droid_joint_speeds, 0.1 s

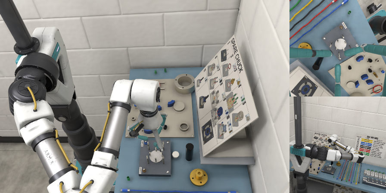R joints 67 58 -62 140 88 -105 -36, 403 -203 173, 0 -1 -100, -42 91 -1, 33, tips 0 -22 167, 20 12 167, -20 12 167. Torso joints 435. Base. Camera 482 -727 1073, -10 64 -76, 99 5 -9

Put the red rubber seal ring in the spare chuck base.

[0.27, -0.47, -0.52, -0.09, -0.13, 0.11, 0.07, 0.81, 0.000, -0.026, 0.012, 0.035, 0.016, 0.013, -0.035, 0.020, 0.013, 0.001, 0.000, 0.000, 0.00]
